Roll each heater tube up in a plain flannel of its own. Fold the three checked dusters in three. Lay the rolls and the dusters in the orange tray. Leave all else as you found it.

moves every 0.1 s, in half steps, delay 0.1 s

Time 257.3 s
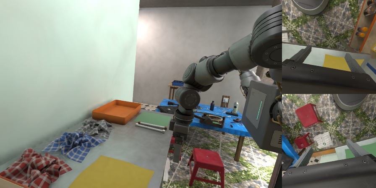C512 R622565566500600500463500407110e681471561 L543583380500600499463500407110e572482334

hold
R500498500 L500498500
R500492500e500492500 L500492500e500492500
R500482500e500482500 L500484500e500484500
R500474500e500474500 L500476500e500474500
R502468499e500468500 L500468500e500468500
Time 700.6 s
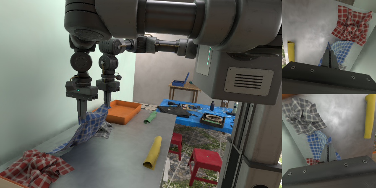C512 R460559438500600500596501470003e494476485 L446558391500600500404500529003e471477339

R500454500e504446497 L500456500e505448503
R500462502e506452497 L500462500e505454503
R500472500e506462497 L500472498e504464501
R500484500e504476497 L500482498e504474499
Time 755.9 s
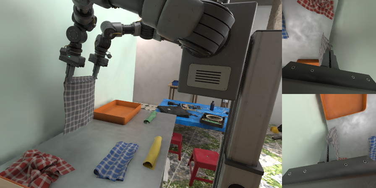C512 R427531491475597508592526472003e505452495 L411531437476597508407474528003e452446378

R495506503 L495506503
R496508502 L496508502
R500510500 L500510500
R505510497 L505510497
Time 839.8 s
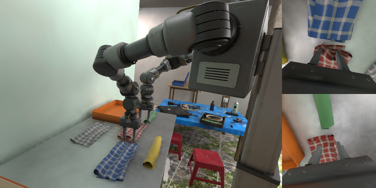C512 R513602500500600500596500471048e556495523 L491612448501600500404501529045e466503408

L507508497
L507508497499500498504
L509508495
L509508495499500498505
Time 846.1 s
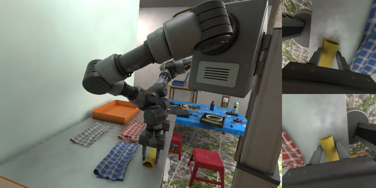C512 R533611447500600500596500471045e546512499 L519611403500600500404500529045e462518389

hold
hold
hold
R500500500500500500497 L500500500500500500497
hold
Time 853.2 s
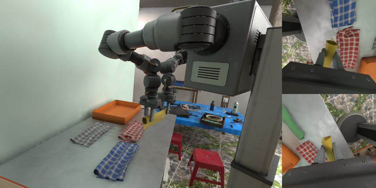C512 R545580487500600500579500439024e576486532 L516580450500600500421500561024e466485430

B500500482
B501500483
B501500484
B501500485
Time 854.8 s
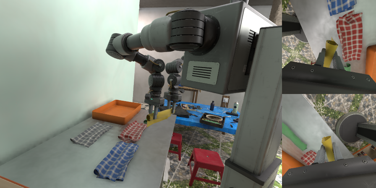C512 R556580493500600500571500430024e591486534 L522580459500600500429500570024e470485446

B500500494
B501500492
B501500491
B500500490
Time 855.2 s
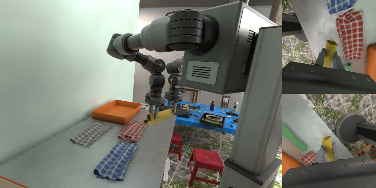C512 R557580494500600500570500428024e594486534 L524580461500600500430500572024e471485449

B500500488
B501500486
B501500485
B501500484
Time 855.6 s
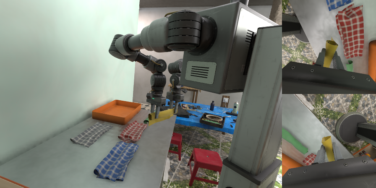C512 R561580495500600500567500426024e599486535 L526580464500600500433500574024e473485454

B501500484
B501500483
B500500482
B501500482
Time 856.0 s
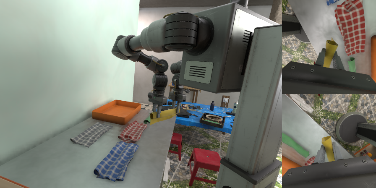C512 R566580497500600500563500422024e606486534 L529580468500600500437500578024e475485460

B501500483
B501500482
B501500482
B501500483
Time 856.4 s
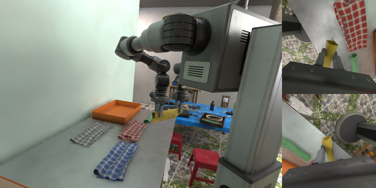C512 R570580499500600500559500419024e611486534 L532580471500600500441500581024e478485465

B500500484
B500500485
B501500486
B501500487
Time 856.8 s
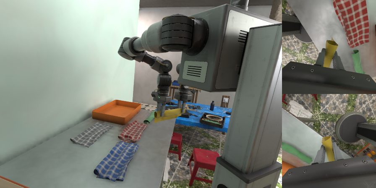C512 R575580500500600500555500417024e617486533 L536580474500600500445500583024e481485471

B501500488
B500500490
B500500492
B500500493
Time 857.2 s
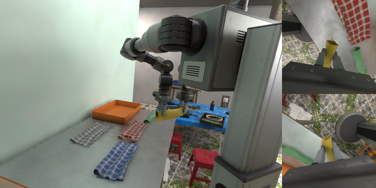C512 R578580501500600500553500415024e622486533 L538580476500600500447500585024e483485475

B501500494
hold
B500500499
B500500499
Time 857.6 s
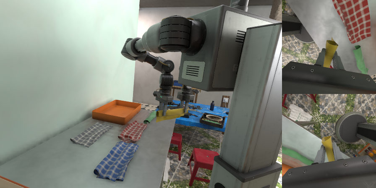C512 R579580501500600500551500414024e624486532 L539580477500600500449500586024e485485477

B500500498
B500500496
B500500494
B500500492
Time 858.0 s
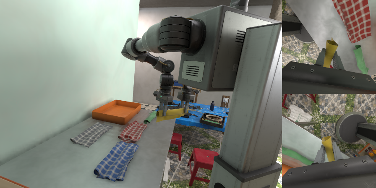C512 R580580501500600500551500414024e625486532 L539580478500600500449500586024e485485478

B501500490
B501500488
B501500487
B500500486
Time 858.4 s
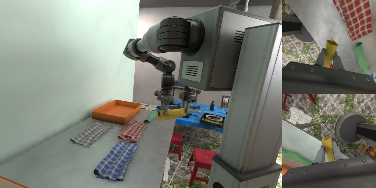C512 R583580502500600500548500412024e629486531 L542580480500600500452500588024e488485482

B500500485
B501500484
B501500484
B501500483
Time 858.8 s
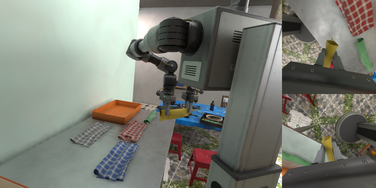C512 R588580503500600500543500410024e635486530 L546580482500600500457500590024e492485488

B501500483
B501500482
B501500482
B501500482
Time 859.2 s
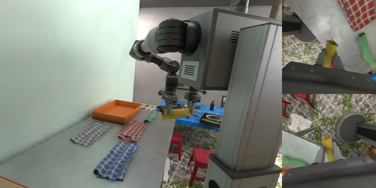C512 R593580503500600500539500408024e642486528 L550580485500600500461500592024e496485493

B501500483
B500500484
B500500485
B501500486
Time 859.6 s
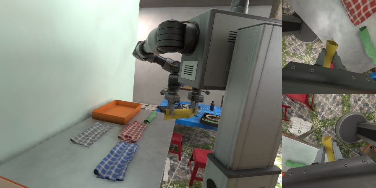C512 R598580503500600500534500406024e648486526 L554580488500600500466500594024e501485498

B501500487
B501500488
B500500490
B500500491
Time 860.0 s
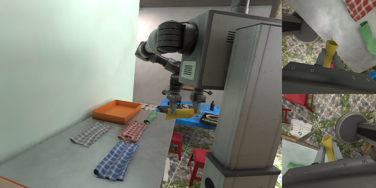C512 R602580504500600500531500405024e652486524 L557580489500600500469500595024e504485502

B500500493
B501500495
B500500497
hold
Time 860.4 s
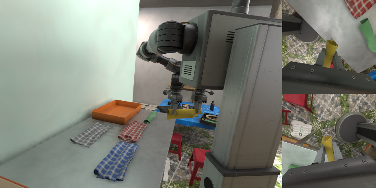C512 R603580503500600500529500404024e654486523 L558580490500600500471500596024e506485503

B500500499
B501500498
B500500496
B500500494
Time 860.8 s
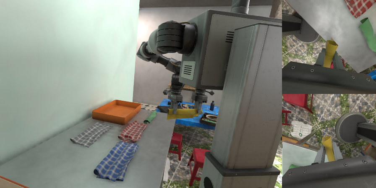C512 R604580503500600500529500404024e655486523 L559580490500600500471500596024e506485504

B500500491
B501500490
B501500488
B501500487
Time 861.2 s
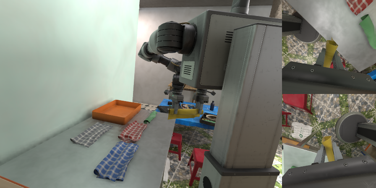C512 R606580503500600500526500404024e657486522 L561580491500600500474500597024e509485506

B500500486
B500500485
B501500484
B501500483
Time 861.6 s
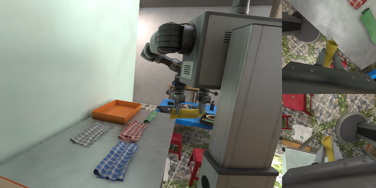C512 R611580503500600500521500402024e664486518 L565580493500600500479500598024e514485510

B501500483
B501500482
B501500482
B501500482
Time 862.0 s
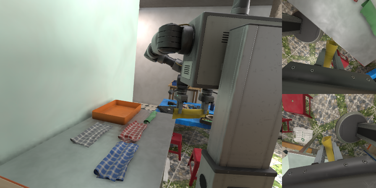C512 R617580502500600500516500401024e670486515 L570580495500600500484500599024e520485515

B501500483
B501500484
B501500484
B500500485
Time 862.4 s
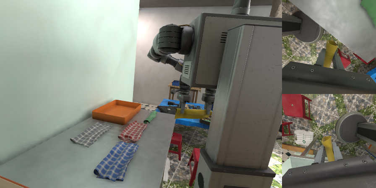C512 R621580501500600500512500401024e674486512 L574580496500600500488500599024e524485518

B500500486
B501500487
B501500488
B500500490
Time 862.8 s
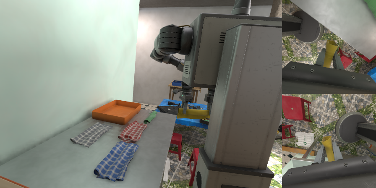C512 R625580500500600500507500400024e679486508 L579580497500600500493500600024e530485522

B500500492
B501500494
B501500495
hold
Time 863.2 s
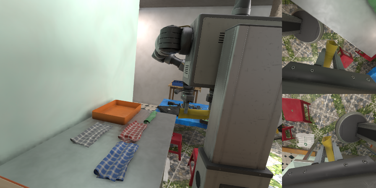C512 R627580500500600500505500400024e681486507 L580580498500600500495500600024e533485523

B500500496
B500500486
B501500472
B502500465
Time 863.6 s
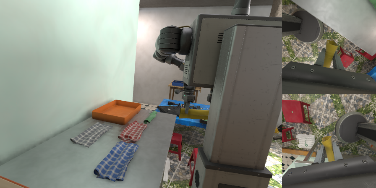C512 R631580499500600500501500400024e686486503 L584580498500600500499500600024e537485526

B501500472
B501500486
hold
B503500502
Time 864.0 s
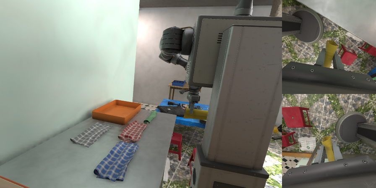C512 R637580497500600500496500400024e691486499 L590580499500600500504500600024e544485529

B504500502
B506500501
B507500500
B508500500
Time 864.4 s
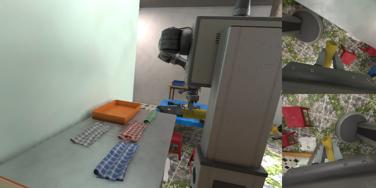C512 R637580499500600500496500400024e691486501 L590580501500600500504500600024e544485531

B509500500
R498498500 B510500500
B511500500
B510500500
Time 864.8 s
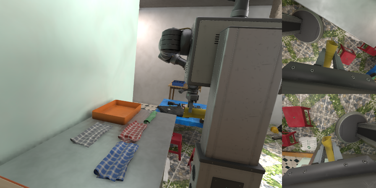C512 R637580503500600500496500400024e692486504 L590580505500600500504500600024e545485534

B510500500
B510500500
B510500500
B508500500
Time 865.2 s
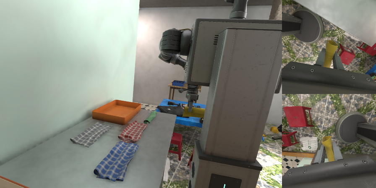C512 R638580507500600500496500400024e692486508 L591580509500600500504500600024e546485538

B507500500
B506500500
B505500500
B503500500
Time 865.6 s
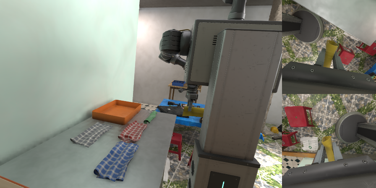C512 R639580510500600500496500400024e693486512 L592580512500600500504500600024e546485542

hold
B501500500
B502500500
B504500500
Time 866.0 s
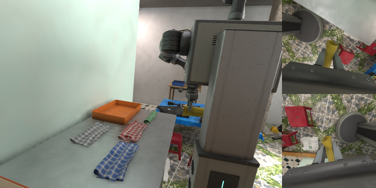C512 R639580511500600500496500400024e693486512 L592580513500600500504500600024e546485542

B505500500
B507500500
B508500500
B509500500
